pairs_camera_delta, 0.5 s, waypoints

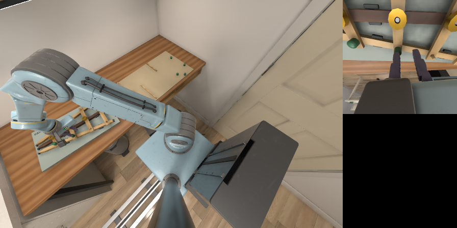R -542 105 611, 0 44 90, 60 -72 35, 25. Base. Camera 1545, 0 -44 -90

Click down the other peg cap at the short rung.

position x=+0 y=+9 z=+19 | base forward=+0 left=+0 turn_left=+0.0
